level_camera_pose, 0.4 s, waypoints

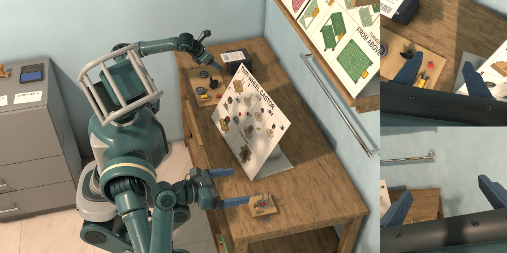R 75 1009 830, 95 17 26, 29 -13 -95, 110. L 47 1207 1694, 58 76 29, 45 -1 -89, 67. Base. Camera 1436, -4 68 73, 100 5 0
R519752457595517526529487405110 L512802673558576529545499411067 B500500500

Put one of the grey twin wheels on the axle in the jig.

L503823703557576532550499413067
